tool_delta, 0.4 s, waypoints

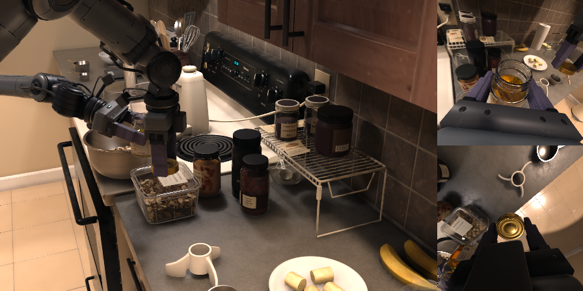R -117 451 924, 0 100 0, -18 0 -98, 57. L -180 455 1105, 92 34 -19, -20 0 -98, 69. Base. Camera 688, 0 41 91, 100 1 0

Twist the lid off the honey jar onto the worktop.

R492466638501500500490 L524357451537501484490 B500500500
